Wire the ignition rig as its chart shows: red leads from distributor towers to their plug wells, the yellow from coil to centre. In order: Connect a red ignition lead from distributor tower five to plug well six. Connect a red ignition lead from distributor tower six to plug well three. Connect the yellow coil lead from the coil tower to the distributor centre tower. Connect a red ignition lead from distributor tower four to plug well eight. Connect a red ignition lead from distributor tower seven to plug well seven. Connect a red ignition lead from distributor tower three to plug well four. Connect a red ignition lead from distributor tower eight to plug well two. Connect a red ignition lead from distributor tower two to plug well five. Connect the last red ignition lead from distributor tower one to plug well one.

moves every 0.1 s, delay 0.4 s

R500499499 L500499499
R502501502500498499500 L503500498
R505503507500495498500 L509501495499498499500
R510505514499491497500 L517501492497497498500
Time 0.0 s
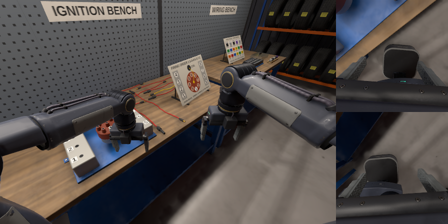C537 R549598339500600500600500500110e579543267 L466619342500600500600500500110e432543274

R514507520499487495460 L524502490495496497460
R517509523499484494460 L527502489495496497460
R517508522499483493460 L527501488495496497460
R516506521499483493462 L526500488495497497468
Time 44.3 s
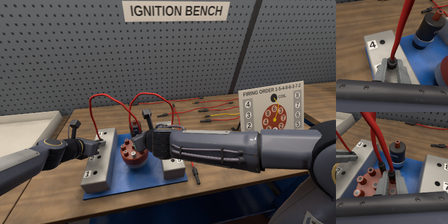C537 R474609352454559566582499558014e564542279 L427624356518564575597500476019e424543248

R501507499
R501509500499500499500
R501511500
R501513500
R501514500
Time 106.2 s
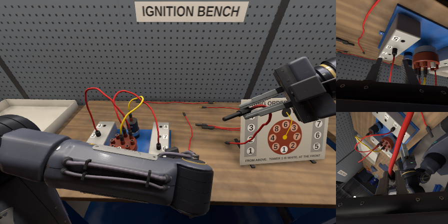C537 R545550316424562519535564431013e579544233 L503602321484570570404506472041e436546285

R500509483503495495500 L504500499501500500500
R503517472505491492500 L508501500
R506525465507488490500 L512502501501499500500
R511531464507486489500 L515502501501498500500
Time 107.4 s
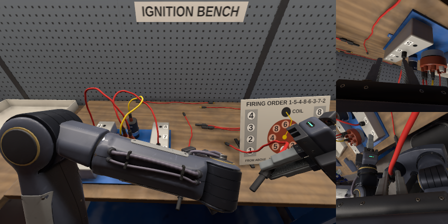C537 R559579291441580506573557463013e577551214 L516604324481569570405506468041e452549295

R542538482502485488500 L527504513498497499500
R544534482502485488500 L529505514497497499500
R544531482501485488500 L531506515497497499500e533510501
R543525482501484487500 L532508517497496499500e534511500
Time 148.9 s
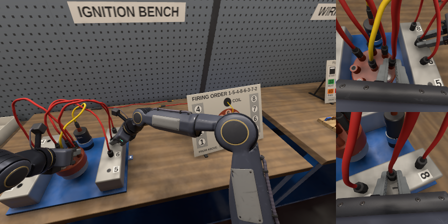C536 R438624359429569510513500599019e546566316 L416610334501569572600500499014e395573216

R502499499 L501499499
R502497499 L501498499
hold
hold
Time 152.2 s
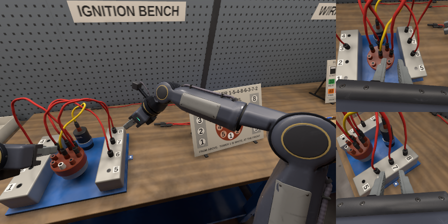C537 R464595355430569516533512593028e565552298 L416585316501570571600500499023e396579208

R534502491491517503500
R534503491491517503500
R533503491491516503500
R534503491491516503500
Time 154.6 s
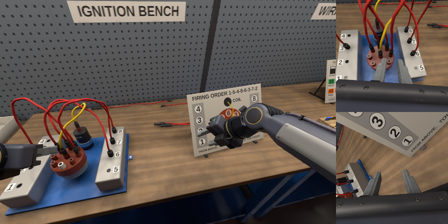C537 R538604344458580543576557469046e582543245 L416585316501570571600500499023e395579208

hold
L500500500
R499500500 L500500501
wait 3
B500500501
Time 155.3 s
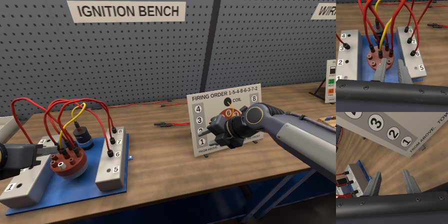C537 R538604344458580543576557468046e582543245 L416585316501570571600500499023e395579208

B500501508
B500502520
B499503533
B499504545
B499506557
B499507567
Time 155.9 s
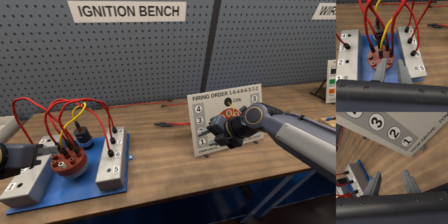C537 R538604344458580543576557468046e582543245 L416585316501570571600500499023e395579208

B498507573
B498507577
B498507580
B499507577
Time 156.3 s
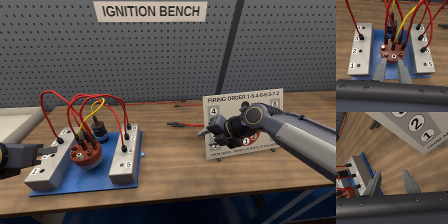C537 R538604344458580543576557468046e582543245 L416585316501570571600500499023e395579208

B499507573
B499507568
B499506560
B499505550
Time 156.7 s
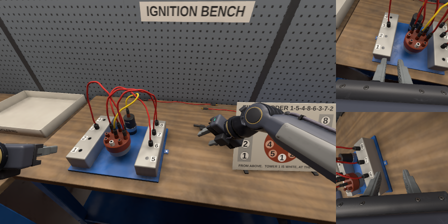C537 R538604344458580543576557468046e582543245 L416585316501570571600500499023e395579208

B499504537
B499502524
B500501510
hold
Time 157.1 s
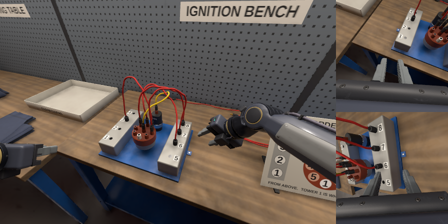C537 R538604344459580543576557468046e583543245 L416585316501570571600500499023e395579208

hold
hold
hold
R505501501499503501500
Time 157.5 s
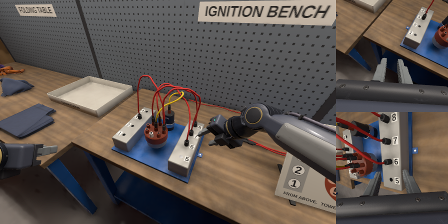C536 R538604344459580543576557468046e582543245 L416585316501570571600500499023e395579208

R511502502497506501500
R519504504494510502500
R525506506492513503500
R528507508492515503500
R527508510492516502500
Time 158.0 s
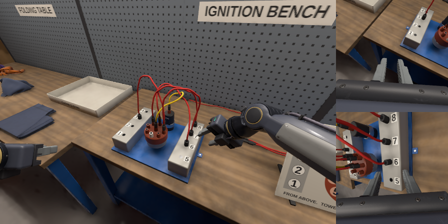C537 R539604345459580544575557467046e582543245 L416585316501570571600500499023e395579208

R527508512491516502500
R526508514491516503500
R525508516491517503500
R523508517492516503500
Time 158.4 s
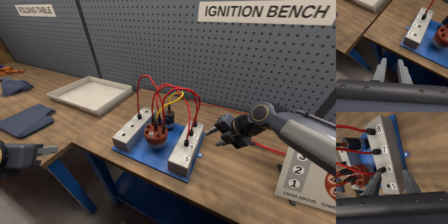C537 R548607347463583542566555449046e582543247 L416585316501570571600500499023e395579208

R523508517492516502500
R524509518491516502500
R524509520491516502500
R524509522491516503500
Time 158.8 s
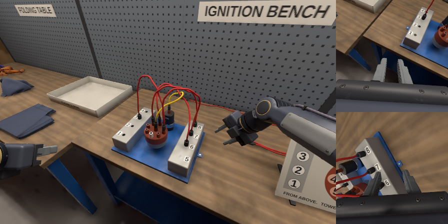C537 R559611354470587538547548426046e583543256 L416585316501570571600500499023e395579208

R523508522492516503500
R524508522492517502500
R523508522492516502500
R524508523491516502500
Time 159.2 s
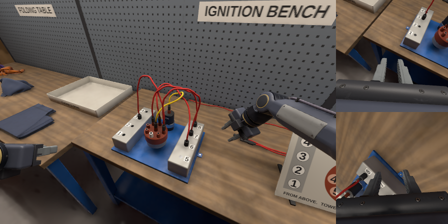C537 R568614361475591534530540413046e584544265 L416585316501570571600500499023e395579208

R525509524491516503500
R525509524492516503500
R524510523492516502500
R524510522492517502500
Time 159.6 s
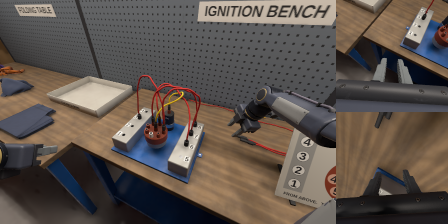C537 R578617370479594528507530405046e585548277 L416585316501570571600500499023e395579208

R523513521491517502500
R521515518492516502500
R516520514493514502500
R512522510494512501500
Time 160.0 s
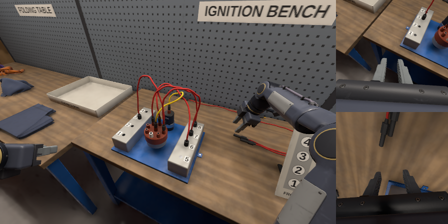C537 R588621380481596520483517403046e586555292 L416585316501570571600500499023e395579208

R507521505496508501500
R504515502498504500500
R502508499
hold
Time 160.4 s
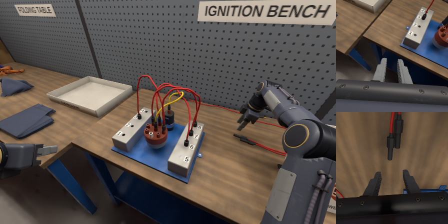C537 R596628388481597512461504408046e586565306 L416585316501570571600500499023e395579208

hold
hold
hold
hold
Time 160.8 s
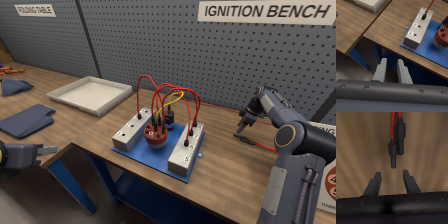C537 R598635390482598509454500411046e587570310 L416585316501570571600500499023e395579208

R499498500
hold
R499499499
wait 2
R501504498500502500494
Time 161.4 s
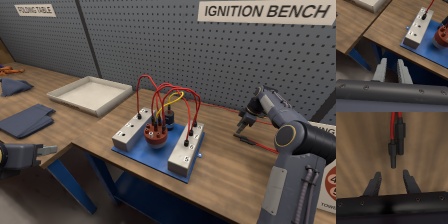C537 R598635390482598510454500411046e587569310 L416585316501570571600500499023e395579208

R502510496500503500500
R503517494500503500500
R502520494500503500500
R501519496
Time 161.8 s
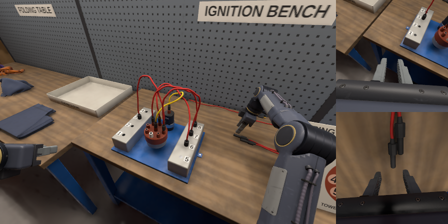C537 R598635390482598510454500411046e587569309 L416585316501570571600500499023e395579208

R501518498500501500500
R501513499
R501507499
R500502499
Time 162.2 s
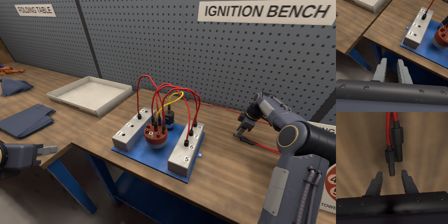C537 R598642388482598510450500413040e587569309 L416585316501570571600500499023e395579208

hold
R500500499500500500460
R500499499
hold
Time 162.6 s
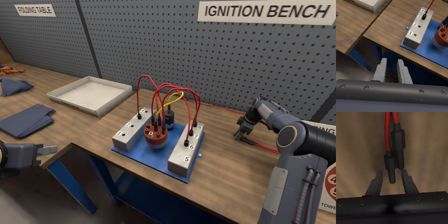C537 R599647388482598510450500414040e588570309 L416585316501570571600500499023e395579208

hold
hold
hold
hold
hold
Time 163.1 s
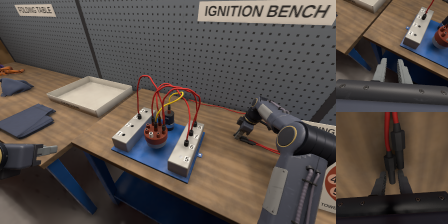C537 R599647388482598510450500414018e588570309 L416585316501570571600500499023e395579208

hold
R500493499
R499484500501500500500
R498474502504499501500
R495469504508497502500
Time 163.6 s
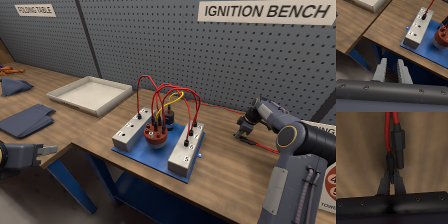C537 R599647388482598510450500414008e588570309 L416585316501570571600500499023e395579208

R491465509512494503500
R486464513515493504500
R482460517516491504500
R478456519516490504500
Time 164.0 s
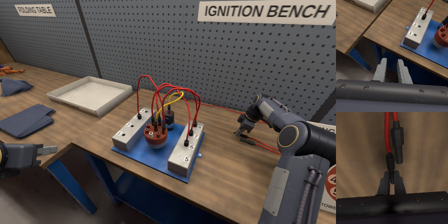C537 R598642388482598512450501413008e588568308 L416585316501570571600500499023e395579208

R474453520515490503500
R472451520515489502500
R470450519514489501500
R471451517513489500500
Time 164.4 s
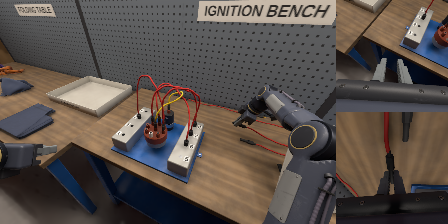C537 R593627394475592529459517411008e588563302 L416585316501570571600500499023e395579208

R471451514513488500500
R471449511513488499500
R471448507513488499500
R472449502513488498500
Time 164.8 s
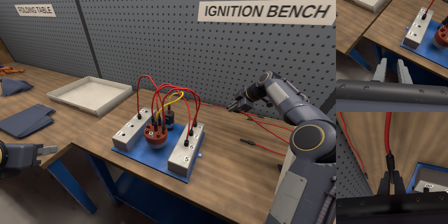C537 R582607402466584543472534410008e586561301 L416585316501570571600500499023e395579208

R473450496513487497500
R474449491513487496500
R476449485513487495500
R478452481513487495500
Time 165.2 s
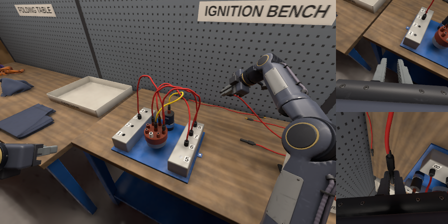C537 R569586407459576551487551415008e582560302 L416585316501570571600500499023e395579208

R479455479513486493500
R481459478512486492500
R482463479511487491500
R483467480511487490500
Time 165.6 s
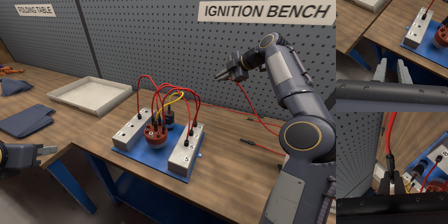C537 R559565404453568556506566425008e579557300 L416585316501570571600500499023e395579208

R484474483509488489500
R485480483508488488500
R486487480507487487500
R489495475506488486500
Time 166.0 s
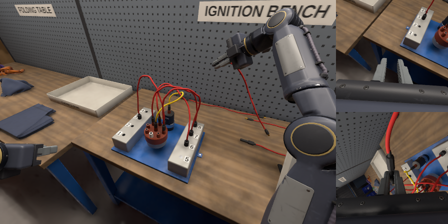C537 R550548396449563558527576441008e576553296 L416585316501570571600500499023e395579208

R492506466504489486500
R493514457502489486500
R497521450500491486500
R499526449498492487500
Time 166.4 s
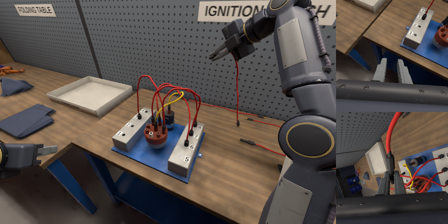C537 R544540388450565557549576457008e572551295 L416585316501570571600500499023e395579208

R501530449497493489500
R502533451496494491500
R503535452495495491500
R503537454494496491500
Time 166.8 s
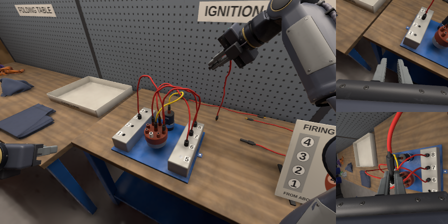C537 R541545373455572553569565469008e577544277 L416585316501570571600500499023e395579208

R503539458494496492500
R504542459494496493500
R505545461493496493500
R505546465492497493500
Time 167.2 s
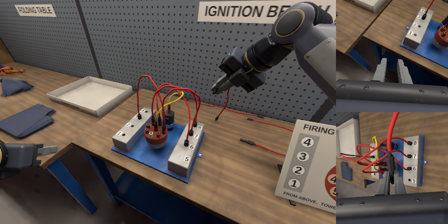C537 R541558352462581546580553473008e582542256 L416585316501570571600500499023e395579208

R505549468492497493500e498503479
R505549472492497493500
R505552474491497494500
R505552476490497494500
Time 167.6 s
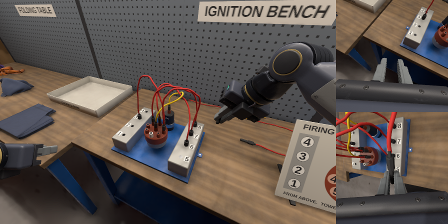C536 R543576336469588537587542473008e584544242 L416585316501570571600500499023e395579208

R505553478490498494500
R505553480489498494500
R505554481487499494500
R504553482485499494500
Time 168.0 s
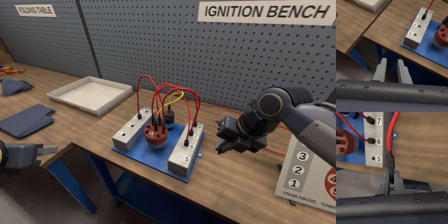C536 R545597323476594525591530473008e584545235 L416585316501570571600500499023e395579208

R503549482484499494500
R502543482484500495500
R500538482486500496500
R498533484490500497500
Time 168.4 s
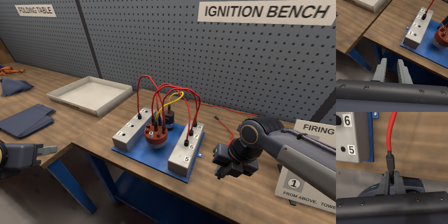C536 R547620315484598508594517472008e583544239 L416585316501570571600500499023e395579208

R498524487494500498500
R498516490
R499508494
hold
